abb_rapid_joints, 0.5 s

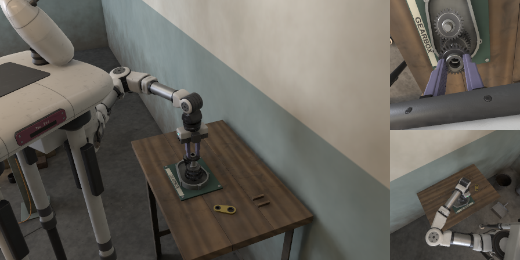R joints -24 99 85 124 80 89 25, 545 -249 145, 0 1 -100, 81 -58 -1, 27. Torso joints 671. Base. Camera -413 -872 976, 71 45 -53, 52 -85 -3
MoveAbsJ [-23.5,99.0,85.4,124.1,79.8,89.1,24.7], vmax, fine, tool0;
g_MoveTo 26.5;
Set_torso [670.7];
Set_base [0.0,0.0,0.0];

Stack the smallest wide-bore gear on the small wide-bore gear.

MoveAbsJ [-23.3,98.5,86.5,124.3,80.8,88.5,24.5], vmax, fine, tool0;
g_MoveTo 0.4;
Set_base [0.1,-0.1,0.0];
